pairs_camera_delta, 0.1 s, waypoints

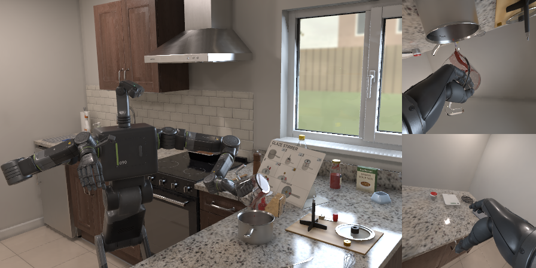R -366 190 1373, 37 92 -14, 6 -17 -98, 96, tips 15 -12 123, 21 106 124, 4 106 125, -13 107 122, -28 104 102. L 214 192 1600, 64 -62 -46, -24 -73 64, 0, tips 16 -44 123, 20 -61 124, 4 -56 125, -13 -58 120, -27 -60 109. Base. Camera 744, -3 -98 -19

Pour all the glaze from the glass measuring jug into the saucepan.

R: position x=+0 y=-1 z=+1 rotation rx=-0.4 ry=-0.1 rz=+0.2 thumb thumb_x=+0 thumb_y=+0 thumb_z=+0 index index_x=+0 index_y=+0 index_z=+0 middle middle_x=+0 middle_y=+0 middle_z=+0 ring ring_x=+0 ring_y=+0 ring_z=+0 little little_x=+0 little_y=+0 little_z=+0 | L: position x=+0 y=-2 z=+0 rotation rx=-0.5 ry=+0.0 rz=+0.0 thumb thumb_x=+0 thumb_y=-30 thumb_z=-17 index index_x=+0 index_y=+7 index_z=-2 middle middle_x=+0 middle_y=+10 middle_z=-5 ring ring_x=+0 ring_y=+2 ring_z=-1 little little_x=-2 little_y=+2 little_z=+0 | base forward=+0 left=+0 turn_left=+0.0
